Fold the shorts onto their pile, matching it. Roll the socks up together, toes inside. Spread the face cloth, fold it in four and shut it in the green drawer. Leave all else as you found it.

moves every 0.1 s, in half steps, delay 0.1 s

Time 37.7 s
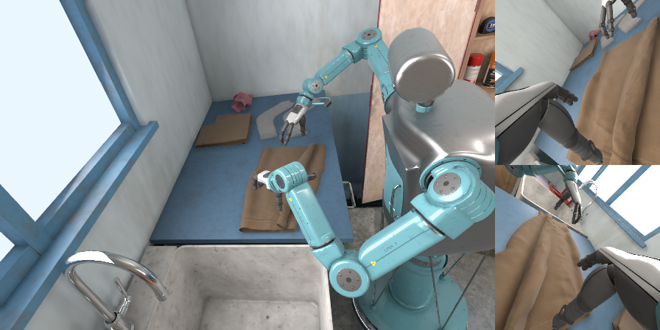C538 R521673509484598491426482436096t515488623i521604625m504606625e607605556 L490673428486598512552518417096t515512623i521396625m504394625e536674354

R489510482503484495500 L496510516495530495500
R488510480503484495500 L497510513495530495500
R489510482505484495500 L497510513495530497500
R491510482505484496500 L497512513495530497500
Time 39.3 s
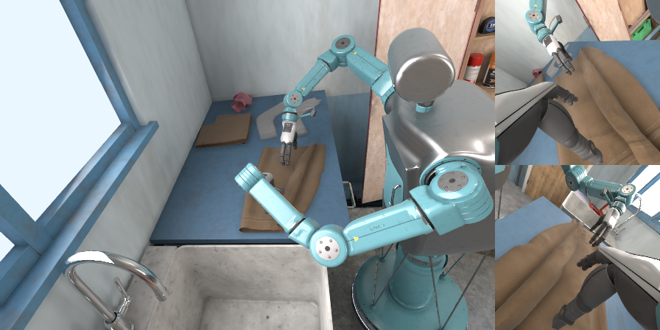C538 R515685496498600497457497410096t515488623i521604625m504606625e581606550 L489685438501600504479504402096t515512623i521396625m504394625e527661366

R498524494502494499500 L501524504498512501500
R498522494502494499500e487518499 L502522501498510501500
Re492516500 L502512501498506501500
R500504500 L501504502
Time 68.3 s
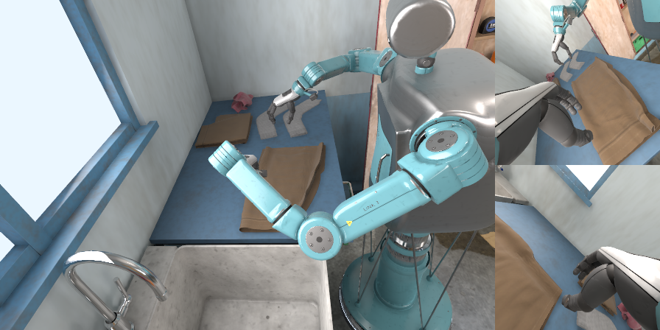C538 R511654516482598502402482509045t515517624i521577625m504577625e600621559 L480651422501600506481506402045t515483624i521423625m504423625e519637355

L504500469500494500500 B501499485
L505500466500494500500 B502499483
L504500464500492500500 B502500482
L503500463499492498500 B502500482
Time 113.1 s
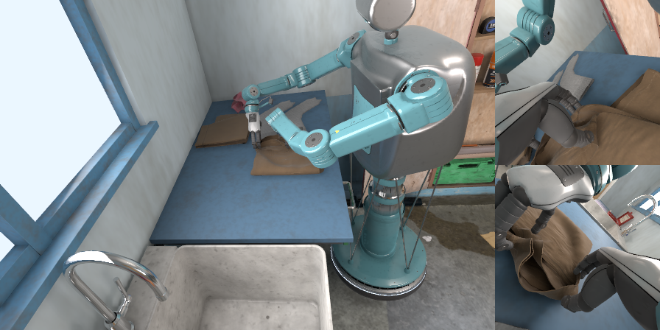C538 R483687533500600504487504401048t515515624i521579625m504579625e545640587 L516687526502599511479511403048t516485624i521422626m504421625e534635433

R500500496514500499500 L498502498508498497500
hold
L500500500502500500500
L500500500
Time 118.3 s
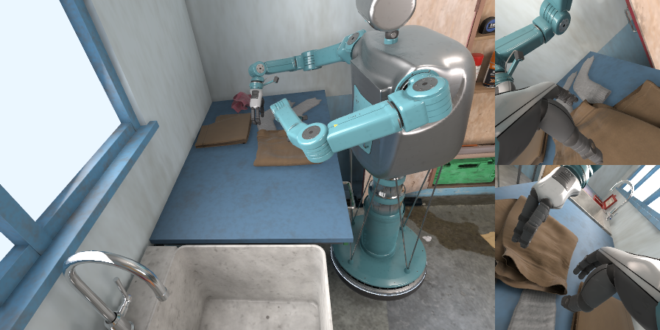C538 R488671559502600505463506407048t515515624i521578625m504578625e558630605 L517677531501599515493515401096t515512623i521397625m504394625e532629432

R507492513498512500500 L491502471494504501500
R507492511496512500500 L491502473496504500500
R507492511496512500500 L492504475496502500500e497490484
R507494511498512500500 L492504477494502501500
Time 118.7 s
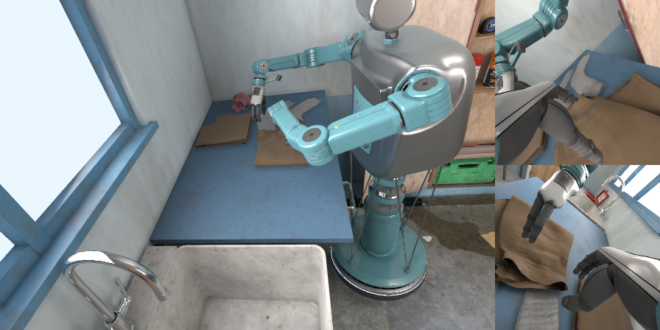C538 R489669562501600503455503411048t515515624i521578625m504578625e562628608 L515677525501599512490512401096t515512623i521397625m504394625e531628428

R507494511498514502500 L492504479494504501500
R507494511498514502500 L494504482494504501500
R505494512496512502500 L495504486494502501500
R507496509496512500500 L495506488496502500500
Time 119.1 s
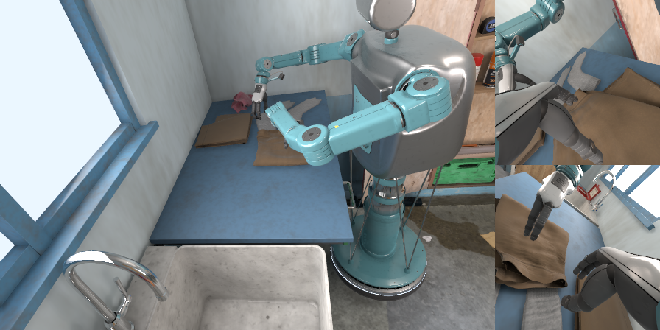C538 R491668564500600502446502416048t515515624i521578625m504578625e566626611 L514678521501600508488508401096t515512623i521397625m504394625e530626426

R507496507498512500500 L495508492496502500500
R507496507498512502500 L497508494
R507496507498512502500 L500512496496500500500
R507496505496510502500 L500516496
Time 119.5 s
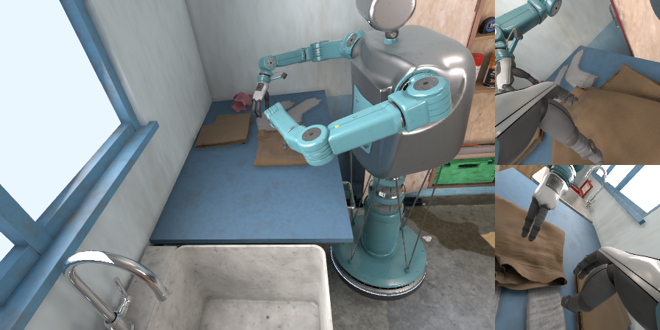C538 R492667566499600500439499421048t515515624i521578625m504578625e570623614 L513680519501600505487505401096t515512623i521397625m504394625e530626426

R506498503496510502500 L498518496498500500500
R507498505498510502500 L498520496
R507498505498510502500 L500520498498500500500
R504498504498510502500 L500520500
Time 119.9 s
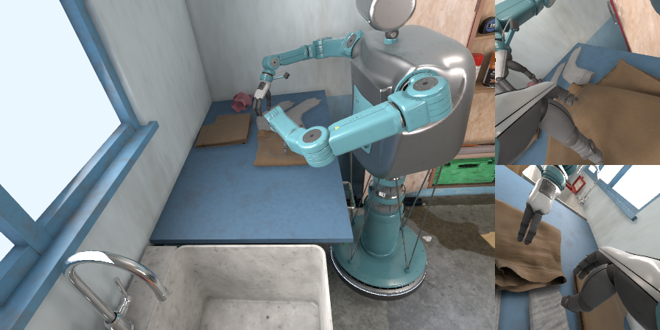C538 R493666567497600498433497426048t515515624i521578625m504578625e574621616 L513684518501600503487503401096t515512623i521397625m504394625e531628426

R504498502498508500500 L500520500498500500500
R504498502498506500500 L500518500
L498510500
hold
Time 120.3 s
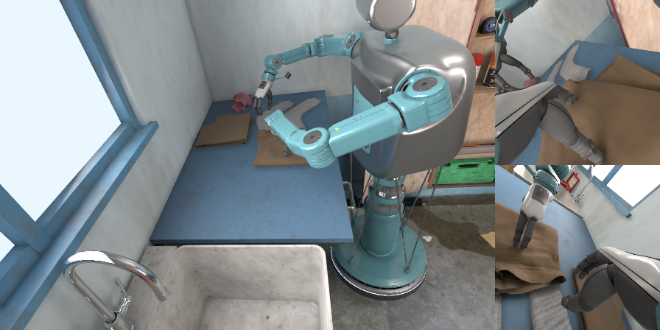C538 R494666567497600496429495430048t515515624i521578625m504578625e576619617 L513688518501600502487502401096t515512623i521397625m504394625e532630427

hold
hold
L500504500
L500506500
L500508500
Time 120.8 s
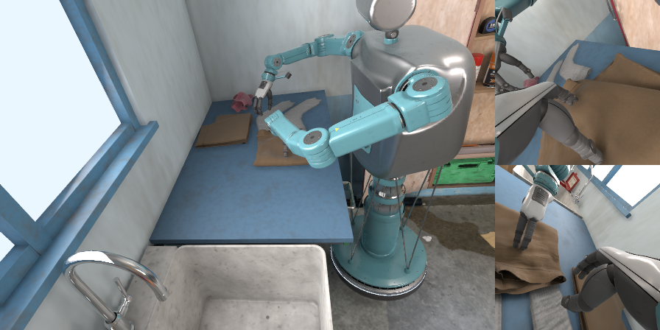C538 R494666567497600496429495430048t515515624i521578625m504578625e576618617 L512688518500600502487502401096t515512623i521397625m504394625e532630427

L500508500
L500510500
L500508500
L500506500
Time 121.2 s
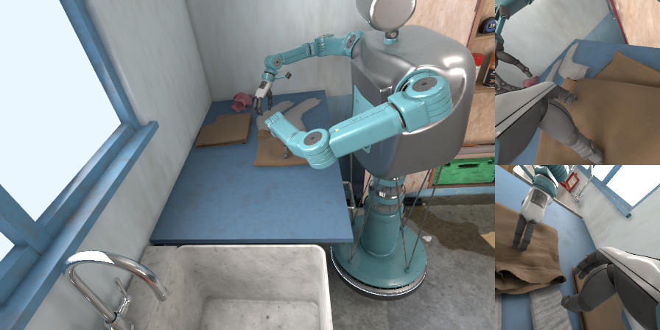C538 R494666567497600496429495430048t515515624i521578625m504578625e576618617 L512690518500600502487502401096t515512623i521397625m504394625e532631428

hold
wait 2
L500502498
L500506498
L500506498
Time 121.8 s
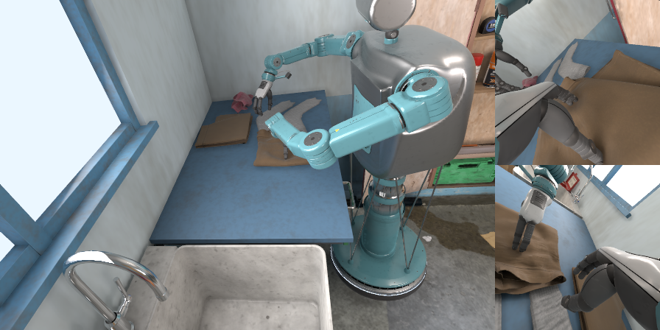C538 R494666567497600496429495430048t515515624i521578625m504578625e576618617 L512691518500600502487502401096t515513623i521397625m504394625e532632428

L500504496500498500500
R500500502 L499504490500496500500
L497502486500492500500i500497499
R500500500 L494502480500490500500
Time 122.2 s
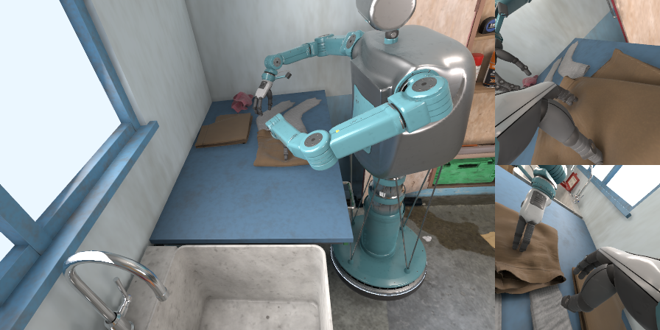C538 R494666568497600496429495430048t515515624i521578625m504578625e576618617 L512691517500600502488502401096t515512623i521396625m504393625e533632427

L490502475498490500500i500497499m500501500
L487502471498490500500i500499500
L485502469500490500500m500502500e497492470
L487502469500490500500i500501500
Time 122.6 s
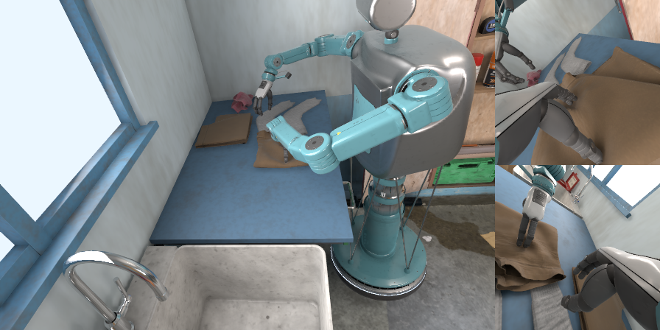C538 R494666568497600496429495430048t515515624i521578625m504578625e577618617 L511691512500600502496502400096t515511623i521393624m504393625e533632422

L487502469500488500500
L487502471500486500500
L488502475500482500500
L486502479500480500500m500502501
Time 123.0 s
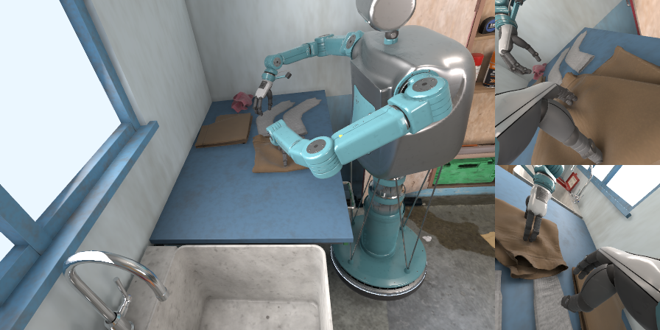C538 R494666568497600496429495430048t515515624i521578625m504578625e577619617 L508691506500600502504502400096t515512623i521394624m504393625e533630415

L486502481500478500500t501502499
L486502481500476500500
L488502483500476500500
L488502483500478500500
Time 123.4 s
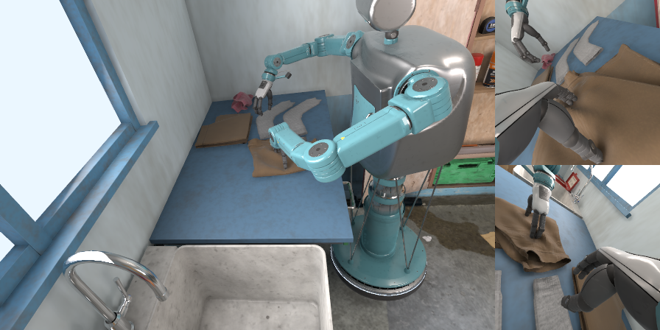C538 R494666568497600496429495430048t515515624i521578625m504578625e577619617 L505691502499600502520502402096t516512623i521394624m505394626e533630411

L489502485500478500500t500501500m499501500
L487502485500478500500
L487502487500480500500
L489502489500480500500t499500499
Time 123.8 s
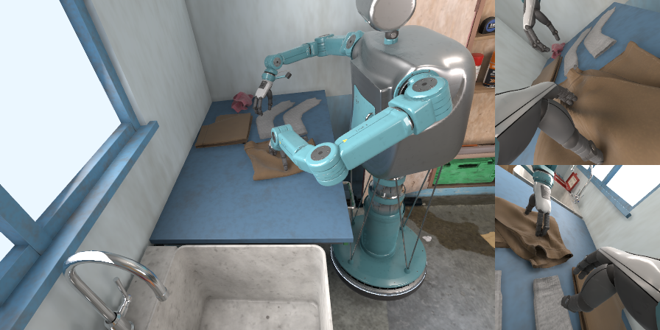C538 R494666568497600496429495430048t515515624i521578625m504578625e577619617 L503691499499600502535502406096t516513623i521394624m505394625e534631408

L489502491500480500500m498500500
L489502491500482500500
L489502493500486500500
L493502495500492500500t500499500m499499500
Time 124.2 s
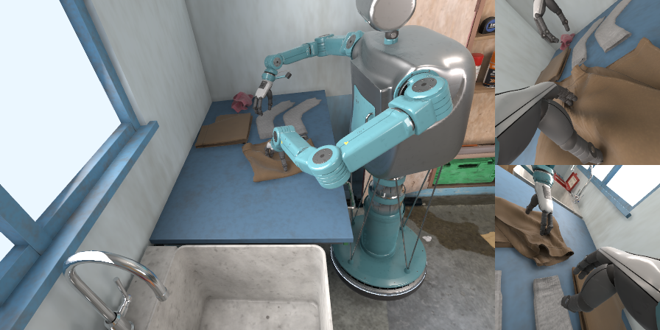C538 R494666568497600496429495430048t515515624i521578625m504578625e577619617 L501691497499600502548502412096t515512622i521394624m504394625e535632406

L498502498t500498501
Lt500496501
Lt500495501
hold
Lt500496501
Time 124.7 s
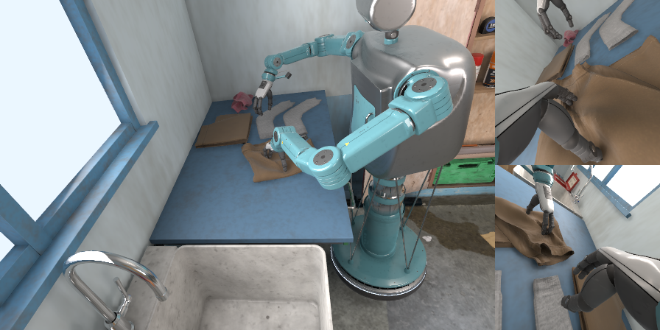C538 R494666568497600496429495430048t515515624i521578625m504578625e577619617 L500691496499600502551502414096t516509623i521394624m504394625e535632406

hold
Lt499499500m500500501
Lm501500500
hold
hold
Lm499500500
hold
hold
Lt500499500
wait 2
Lm500501500
hold
L500502504500504500500
L503502510500508500500e493490509
L505500514500512500500
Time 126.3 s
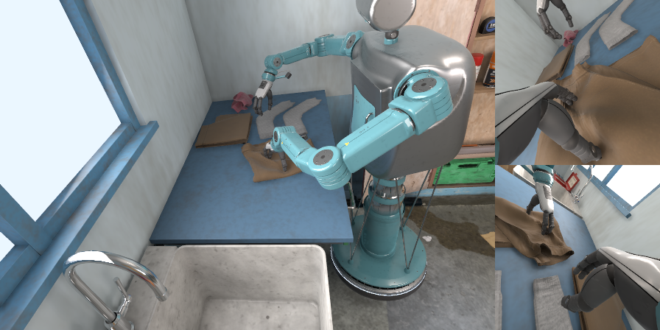C538 R494666568497600496429495430048t515515624i521578625m504578625e577619617 L500691496499600502550502413096t516509622i521394624m504394625e535632406

L507500513500516500500
L509502515500518500500
L510502517500518500500
L508500517500518500500m500499500
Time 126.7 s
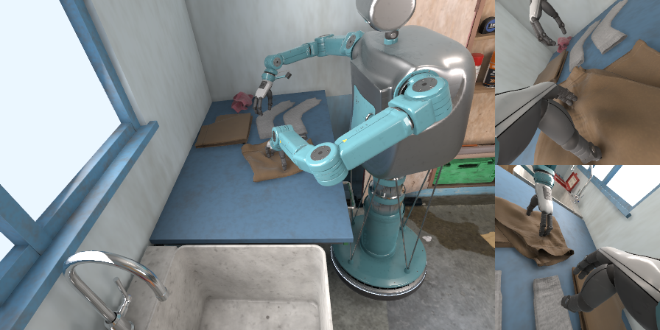C538 R494666568497600496429495430048t515515624i521578625m504578625e577619617 L501691499499600502540502409096t515509622i521394624m504394625e534630408

L507500515500518500500
L507502515500518498500
L509502515500518498500
L507502515500516500500
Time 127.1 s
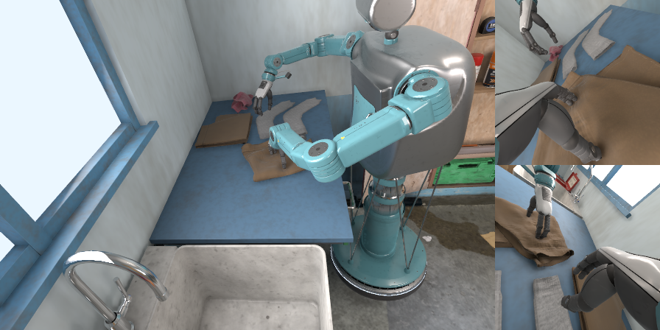C538 R494666568497600497429495430048t515515624i521578625m504578625e577619617 L503691502499600502528502404096t515509622i521394624m504394625e533629412

L507500515500516500500
L507500513500514500500
L507502511500512500500
L505502508500508500500
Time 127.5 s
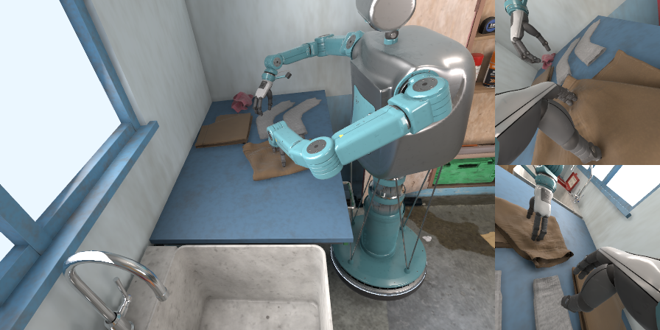C538 R494666568497600496429495430048t515515624i521578625m504578625e577619617 L505691505499600502517502401096t515509622i521394624m504394625e532629415

Lm501499500
hold
hold
Lt501499500
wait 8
Lt500499500
hold
hold
Lm501500501
hold
hold
hold
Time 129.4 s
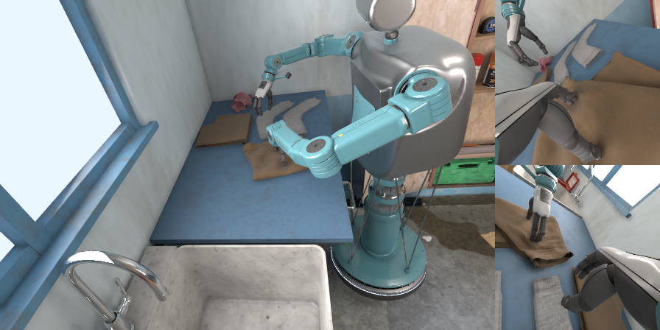C538 R494666568497600496429495430048t515515624i521578625m504578625e577619617 L505691506499600502513502401096t516508622i521394624m504393626e532630416

Lt499500501
Lm500500499
Lt499497502i500501501m500501499
L500496500t499486502i500511501m500506499
L500486500502500500500t500483501i500517501m500512500
L498478498t500486500m500513500
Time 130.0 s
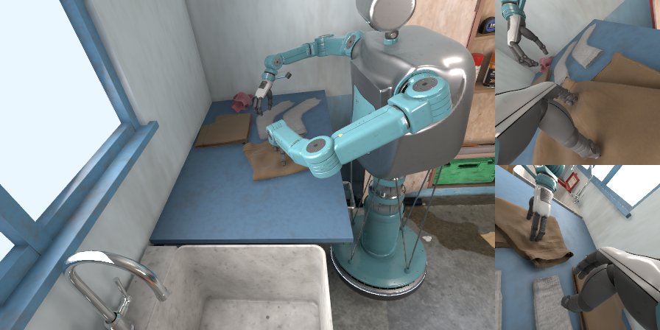C538 R494666568497600496429495430048t515515624i521578625m504578625e577619617 L505690506499600502513502401089t515502624i521401625m504397625e532629416

L498474498502500500500t500490500i500511500m500513500
L500472498504500500500t500497500i500511500m500512500e495482492
L500472498t500496500i500506500m500512500
L495474494504500502500t500497500i500505500m500505500
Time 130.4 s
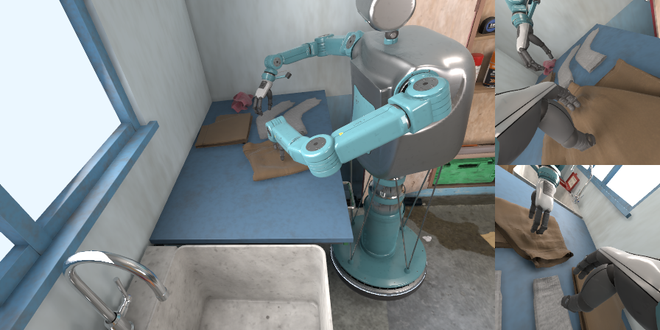C538 R494666568497600496429495430048t515515624i521578625m504578625e577618617 L505685506499600504513504401060t515490624i521417625m504413625e532627414

L495474492506500501500t500496500i500503500m500505500
L491476485506500501500t500499500i500501500m500501500
L484476473508498501500t501484498i500511499m500506499
L477476464508498501500t500499500i500501500m500502500
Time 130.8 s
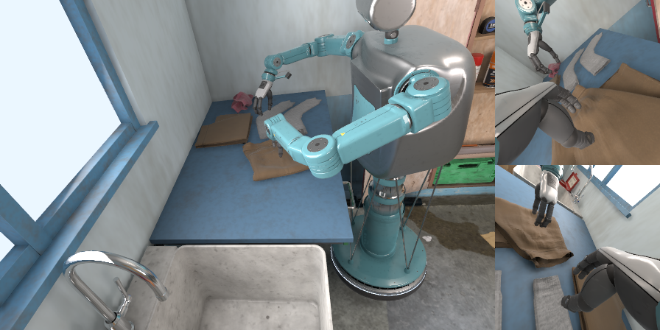C538 R494666568497600496429495430048t515515624i521578625m504578625e577618617 L503679503498600509513509401053t515487624i521420625m504419625e532625410

L472480454508498499500t500488499i500508500m500505500
L467480449508498499500t499506501i500495501m500499501
L463482443508498501500
L461484441506498501500i500495500
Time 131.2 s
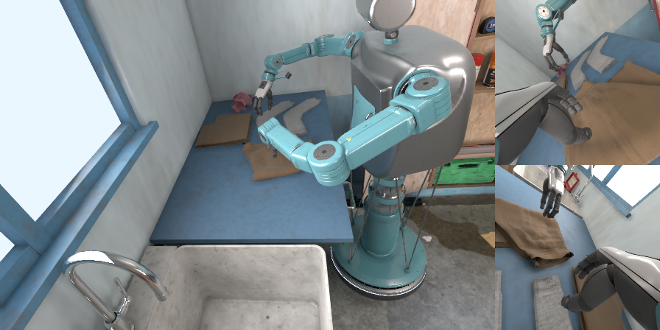C538 R494666568497600496429495430048t515515624i521578625m504578625e577618617 L497674494498599515515515402042t515480624i521424626m504422625e534625402

L462488439506498501500
L462488441506500499500
L463490443506500499500
L474494460
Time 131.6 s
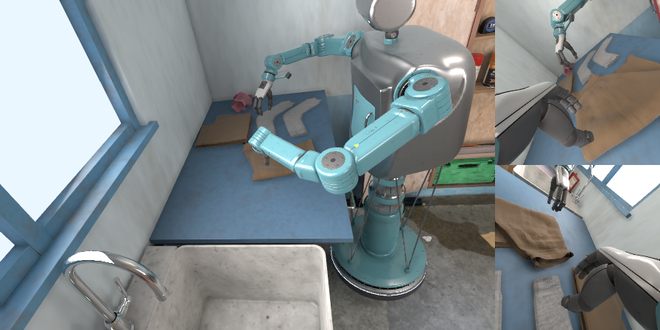C538 R494666568497600496429495430048t515515624i521578625m504578625e577618617 L488672481497598520516520403049t515485625i521421625m504421626e537626394

L490498483
hold
hold
hold
hold
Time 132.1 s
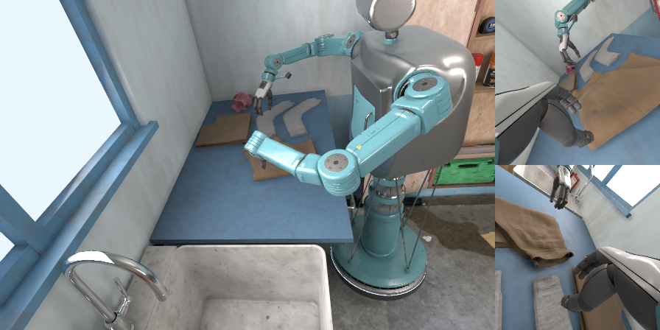C538 R494666568497600496429495430048t515515624i521578625m504578625e577618617 L486671477497598521516521403049t515485625i521421625m504421626e538626393

L500500498500498500500 B500501498
L498500496 B499502496
L497500494500498500500 B499503494
L499500494500496500500e501494492 B499504492
L499502492500496500500e503492490 B499505491
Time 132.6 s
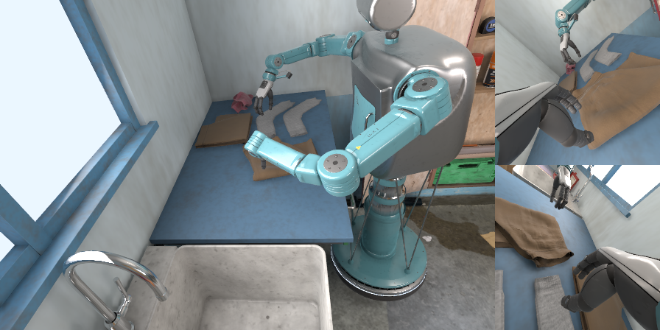C538 R496666568497600496428495431048t515515624i521578625m504578625e578618617 L486671477497598520516521403049t515485625i521421625m504421626e538626392

L497500490500496500500 B498506489
L497500488500494500500 B498506488
L497500488500494500500 B498507486
L496500488500494500500 B498508485
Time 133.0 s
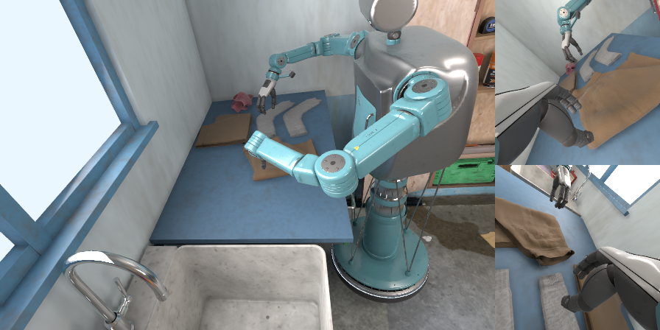C538 R499666570497600497426495433048t515515624i521578625m504578625e583618615 L486671477497598520516521404049t515485625i521421625m504421626e536625390

L496500488500492500500 B497508485
L498500486500492500500 B497508484
L498500486500494500500 B498509483
L495500487500494500500 B498509483
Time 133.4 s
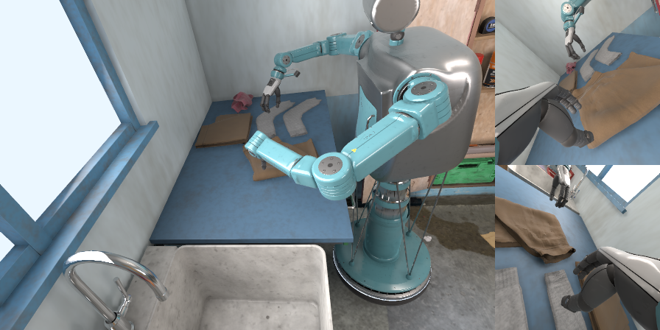C538 R505666571496600497423495437048t515515624i521578625m504578625e591618613 L486671477497598520517521404049t515485625i521421625m504421626e534624388

L495500485500492500500 B497509483
L497500486500492502500 B497508484
L497500486500494500500 B498508484
L495500487500494500500 B498508485
